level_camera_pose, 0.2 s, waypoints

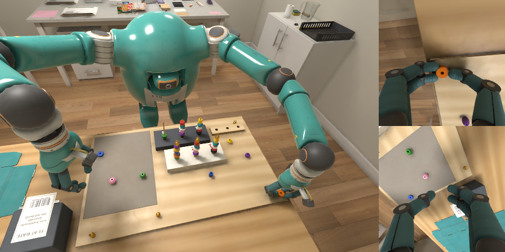R -250 449 226, 0 100 0, -23 0 -97, 23, tips 0 -22 146, 12 19 147, -12 19 147. L 340 615 260, 2 100 1, -100 2 -7, 16, tips 0 20 129, 12 -14 130, -12 -14 130. Base. Camera 622, 4 74 67, 100 -5 0
R437612307500600500477500403023t500500500i500500500m500500500 L585654315502600501400502493016t500500500i500500500m500500500 B500500500

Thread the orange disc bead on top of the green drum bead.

R438612307500600500478500402023t500501500 L585651315501600500400501493014t500499500i500501500
